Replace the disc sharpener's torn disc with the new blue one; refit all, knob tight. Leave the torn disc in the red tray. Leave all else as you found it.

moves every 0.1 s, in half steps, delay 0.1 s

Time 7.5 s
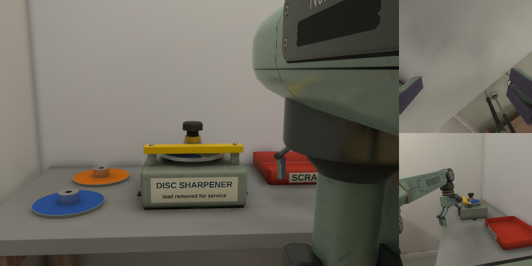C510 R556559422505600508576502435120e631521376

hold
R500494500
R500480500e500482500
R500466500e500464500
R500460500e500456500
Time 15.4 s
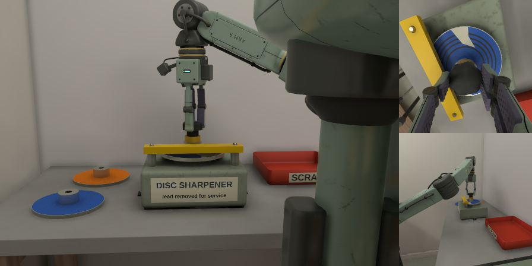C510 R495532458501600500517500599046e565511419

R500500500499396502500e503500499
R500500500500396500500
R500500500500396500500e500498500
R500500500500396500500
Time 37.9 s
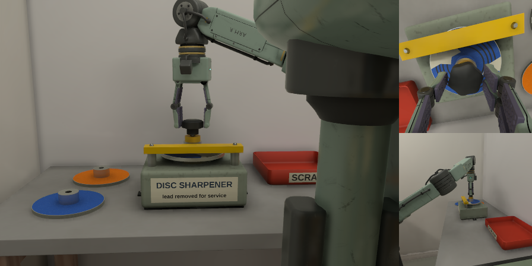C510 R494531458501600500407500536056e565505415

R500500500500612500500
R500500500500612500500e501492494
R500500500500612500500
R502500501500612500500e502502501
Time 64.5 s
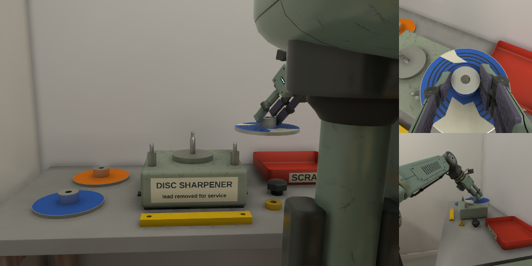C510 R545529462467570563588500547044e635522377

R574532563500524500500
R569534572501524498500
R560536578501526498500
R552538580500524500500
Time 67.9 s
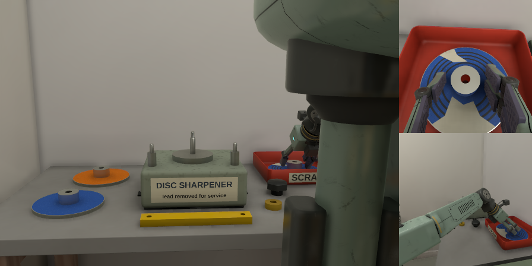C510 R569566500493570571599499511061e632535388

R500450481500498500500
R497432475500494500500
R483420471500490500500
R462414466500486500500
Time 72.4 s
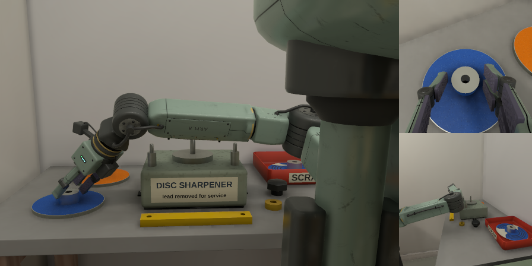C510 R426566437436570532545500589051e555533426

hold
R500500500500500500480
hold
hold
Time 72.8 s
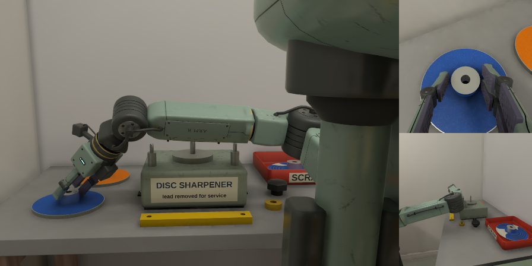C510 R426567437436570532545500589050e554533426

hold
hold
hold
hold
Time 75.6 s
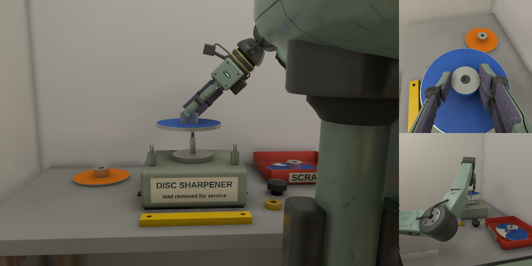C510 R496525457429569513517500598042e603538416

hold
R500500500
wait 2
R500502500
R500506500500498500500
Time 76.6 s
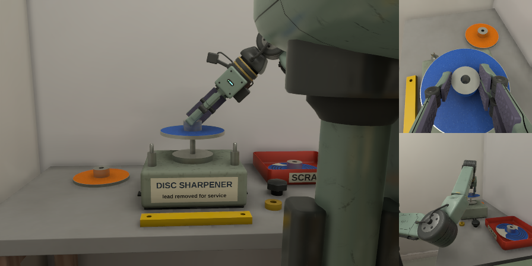C510 R496530457429570512517500599042e604542416

R501528498
R501530498
R500530500
R500528500
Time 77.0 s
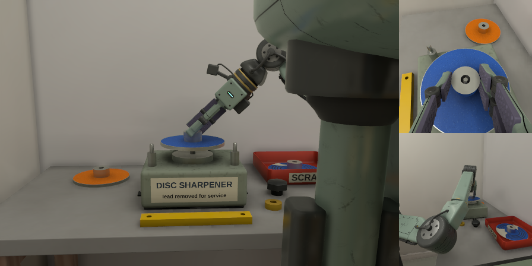C510 R496537457429570512517500599042e605546415

R502520501
R500512500
R500508500
R500504500
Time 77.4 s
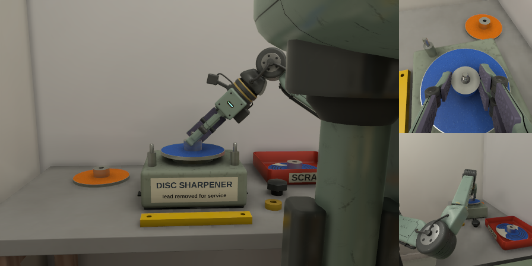C510 R496541457429570512517500599042e606548415

hold
R500502500
hold
hold
R500500500
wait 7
R500500500500500500518
hold
hold
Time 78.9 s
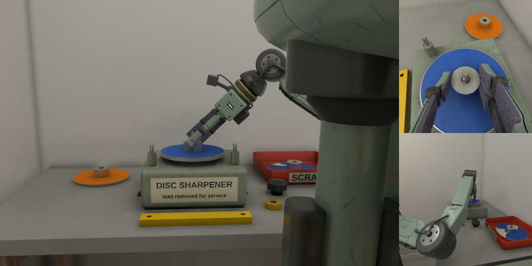C510 R496541457429570512517500599045e606549415

hold
hold
hold
R502496501
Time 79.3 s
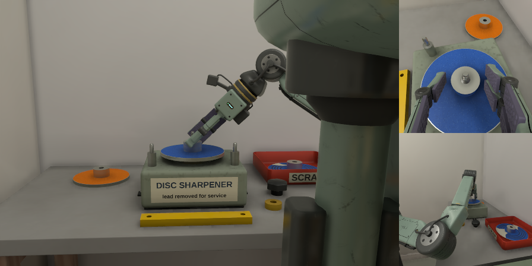C510 R496541457429570512517500599060e606549415

R507484500
R513468494499500497482
R521454485499498495500
R526450469499494490500
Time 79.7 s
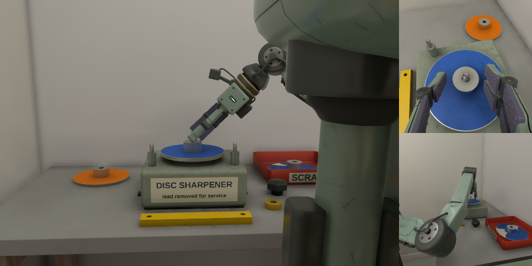C510 R499535456430571511516500599053e607544414

R527466439498490485500
R525486412498488480500
R520512402497488477500
R515530402497486477500
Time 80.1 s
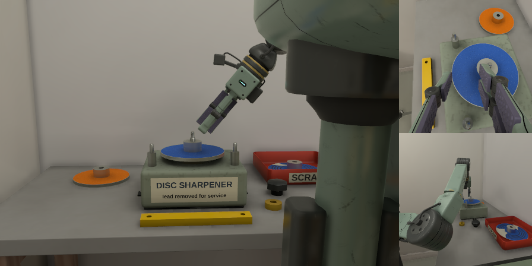C510 R504532440440580506509499600042e609536411

R511548408497486477500
R507564415498486476500
R501576428498486476500
R497584442499488478500
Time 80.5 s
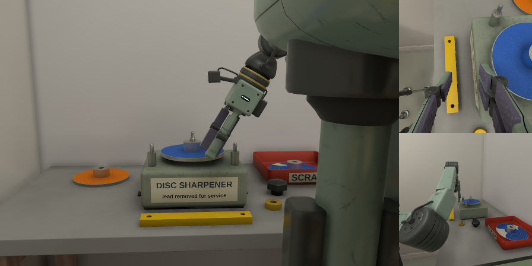C510 R506544422454589500499499600042e611535410

R493588458499490483500
R491578476498492487500
R493558489e492524509
R494536494
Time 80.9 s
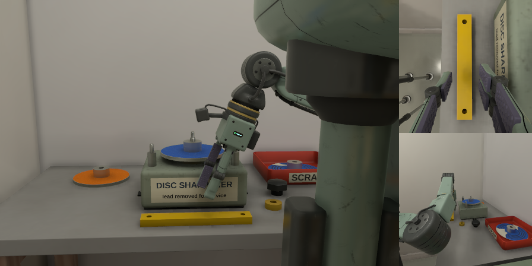C510 R504559416463593497493500600042e610538411

R498516499
R500504500
hold
hold
R497508501
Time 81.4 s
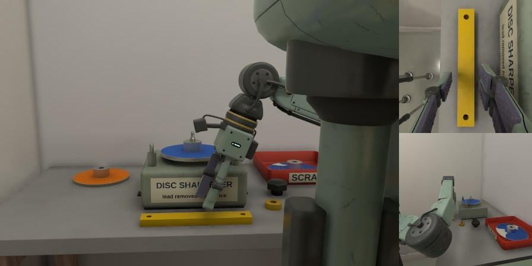C510 R504563416463593497493500600042e610541411

R495518501
R495524501
R496526500500500500495
R496524500
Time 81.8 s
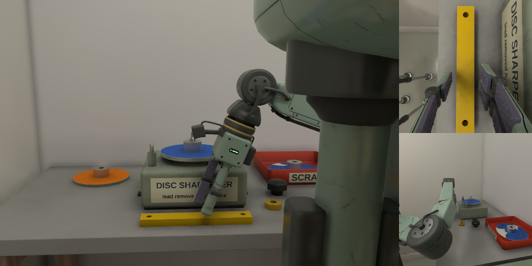C510 R503567416463593497493500600042e610543412

R497518501
R498510499
R500504500
R500502500
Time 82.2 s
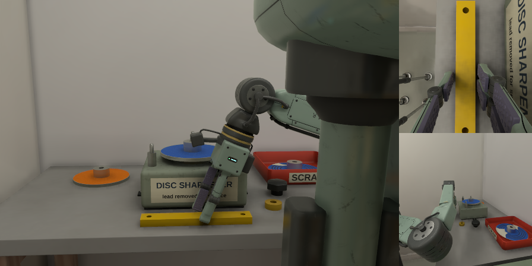C510 R502570416463593497493500600037e610544412

R500502500500500500484
hold
hold
hold
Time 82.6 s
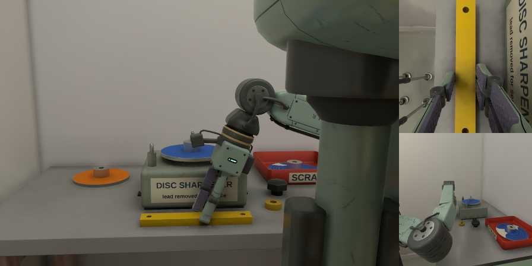C510 R502570416463593497493500600031e610544412

hold
hold
hold
hold
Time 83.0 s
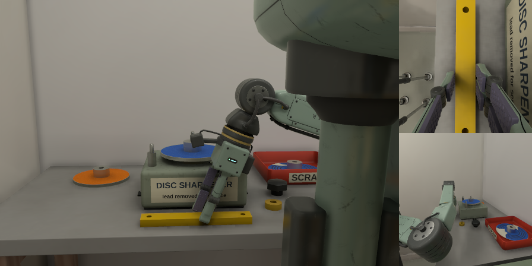C510 R502570416463593497493500600031e610544412

hold
hold
R500482500
R499462502
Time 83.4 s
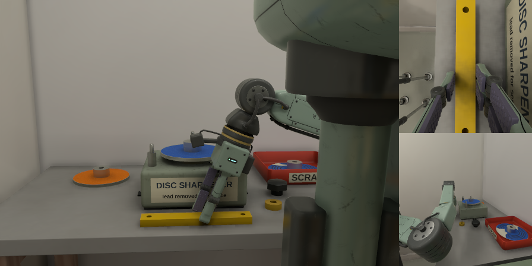C510 R502570416463593497493500600031e610544412

R499434506
R499416513
R499406525
R497408536
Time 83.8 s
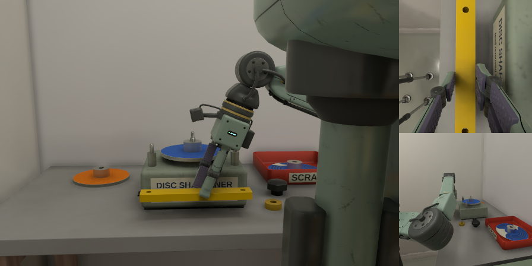C510 R502555418463593497493500600031e608537413

R496414549
R495424558
R494430569
R495442574
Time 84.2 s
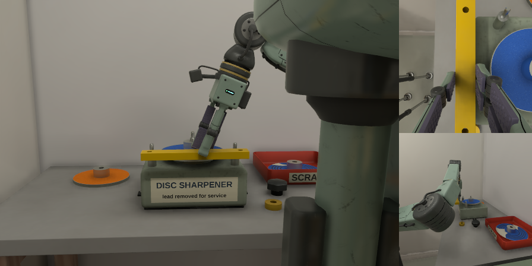C510 R501536431463593497493501600031e599525414

R496466572
R496490561
R496508537
R500518516
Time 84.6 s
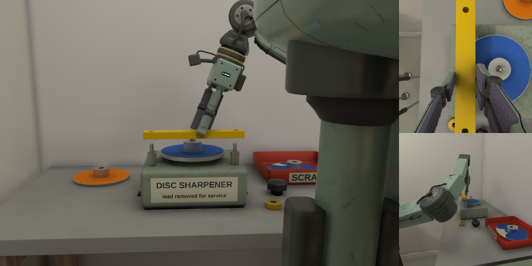C510 R500532443463593497493501600031e594523416

R501514503
hold
hold
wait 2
R500502500500502500500
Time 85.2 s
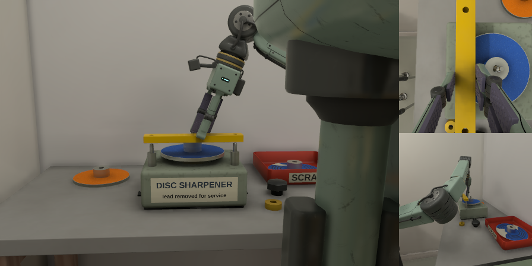C510 R500534444463593497493500600031e594524416

R498504499
R500506500
R500508500
R500510500
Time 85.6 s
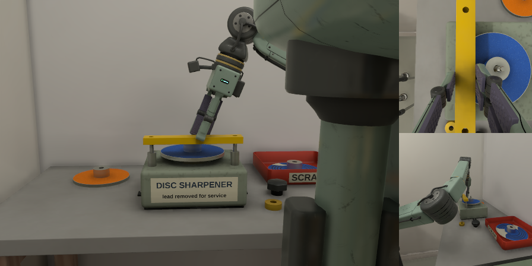C510 R500535444463593498494500600031e595525416

R500510500
R500508500
R500508500
R501508498
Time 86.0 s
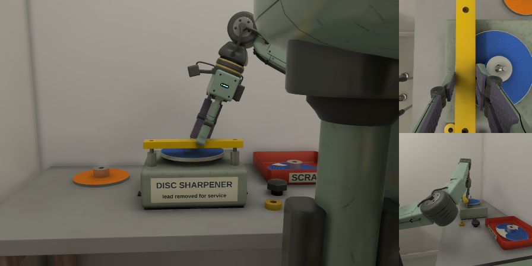C510 R500537444463593498494500600031e595526416

R501510498
R500510500
R500508500499500502500
R500506500
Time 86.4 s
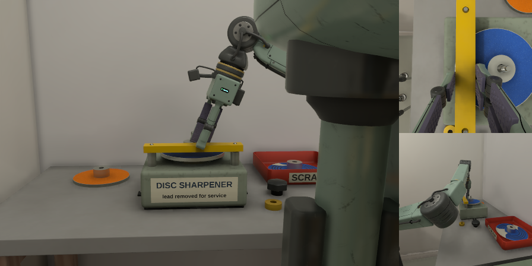C510 R500539443463593498494500600031e596527417

hold
R500502500
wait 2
R500502500500500500512
hold
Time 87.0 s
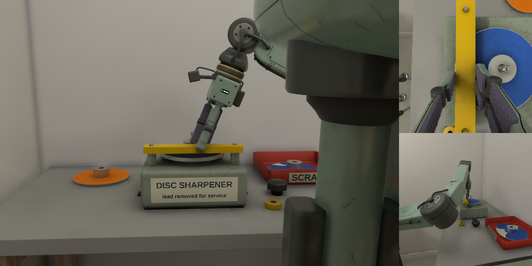C510 R500540443463593498494500600031e596528417

hold
hold
hold
hold
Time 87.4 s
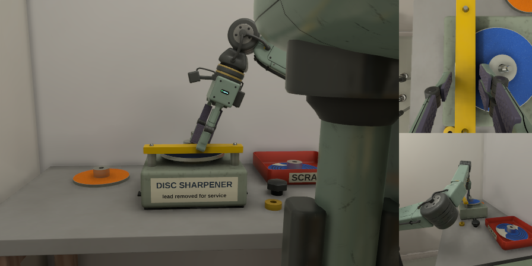C510 R500540443463593498494500600043e596528417

R502490501
R504474500
R516460496500508500500
R538452491499524502500
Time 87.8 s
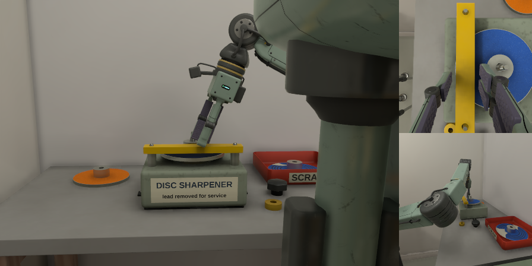C510 R502535443462593498496500600043e597525416

R563462484501536503500e557486464
R582482477501538503500
R593506474499538502512
R594524473499538502500
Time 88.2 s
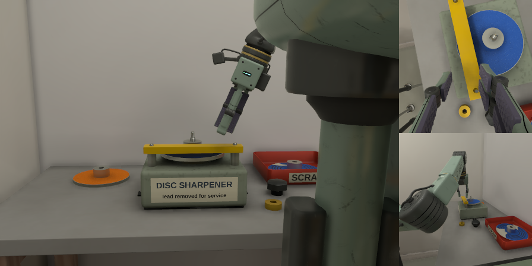C510 R518531439462592509523500597044e612524406

R588542474501540503500
R582554477501538503500
R571568482499538502500
R558580489500538500500
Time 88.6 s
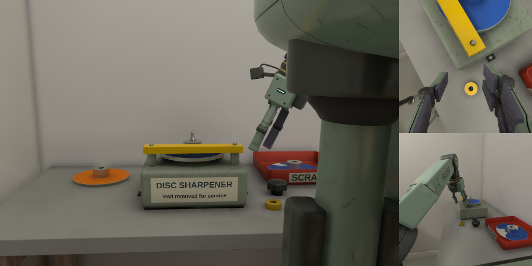C510 R536542434464591521551500586055e629532391

R541586494500538500500
R523584500500538500500
R510570503500528500500e516526482
R501548503500514500500
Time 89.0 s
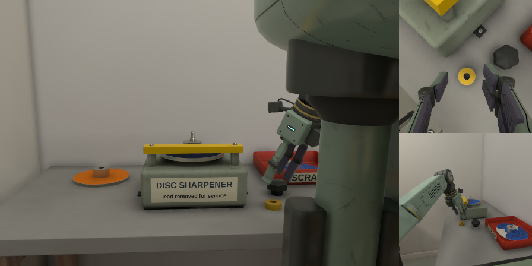C510 R542560433470591530571500570055e636539382

R498526503
hold
hold
hold
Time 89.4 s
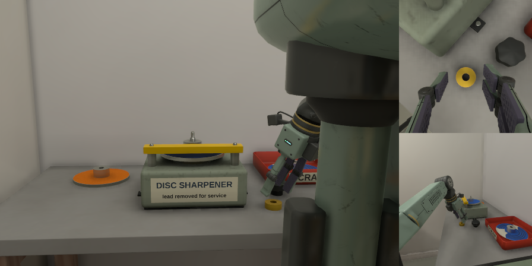C510 R541563434471591530572500569055e637541383

R499508502
R498516503
R497522505
R497524505500500500489
R498522503
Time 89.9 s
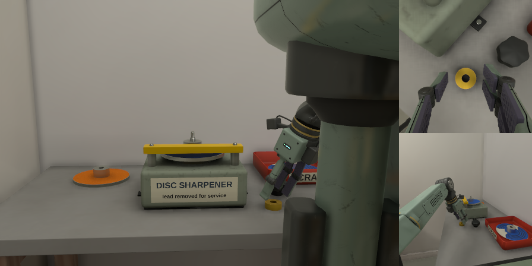C510 R541566435471591530572500569055e637542383

R497516501
R499510502
hold
R500502500
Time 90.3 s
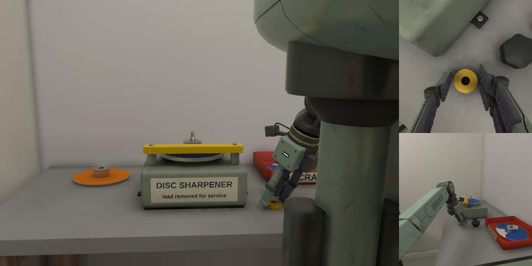C510 R540570435471591530572500569044e637544383

R500500500500500500481
hold
hold
hold
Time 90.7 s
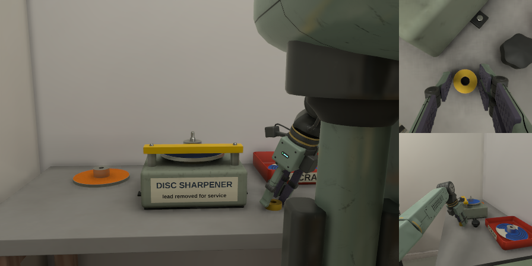C510 R540570435471591530572500569037e637544383

hold
hold
hold
hold
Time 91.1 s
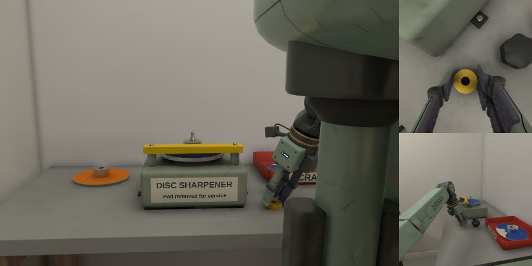C510 R540570435471591530572500569037e637544383

hold
hold
R498480499
R498458499
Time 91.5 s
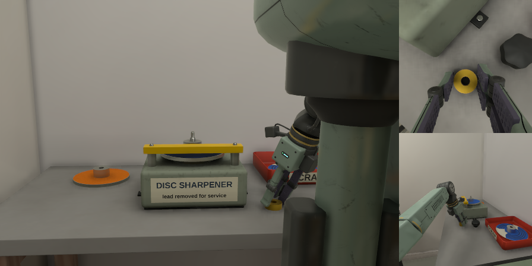C510 R540570435471591530572500569036e637543383

R496430502500502500500
R491410506500504500500
R482398510500508500500
R474402512500512500500
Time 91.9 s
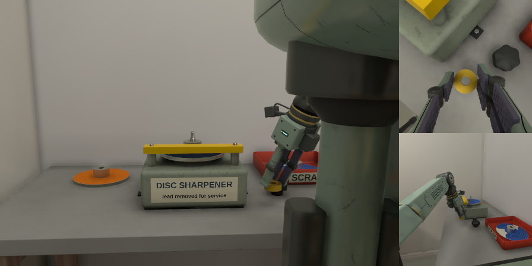C510 R539554436472591531574500568036e632532386

R462404517502512501500
R451412524502512501500
R439422531500512500500
R430434535500512500500e425440543
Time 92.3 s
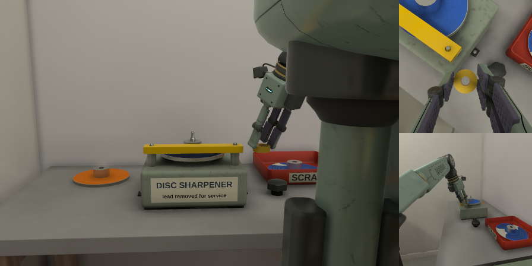C510 R530534440474591533580500561036e620515393

R421448538502512501500e416468561
R416462543502512501500e411474558
R409480546502514501500e406484558
R408494545503512499500e405498557
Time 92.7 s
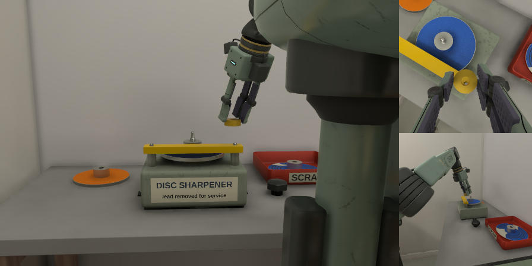C510 R513523449478591535585501553036e601508405

R414512541502510501500
R429526536502508501500
R456530522
R482526510
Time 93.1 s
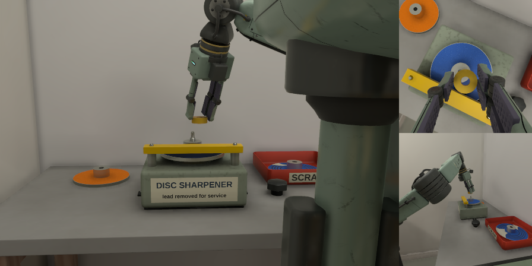C510 R496526457480591537588500547036e587508412

R496518502
hold
hold
hold
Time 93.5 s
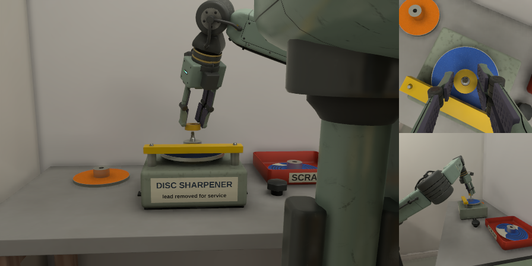C510 R495529458480591537588500547036e587509413

R500502500
R500504500
R502510501
R502514501
R500514500
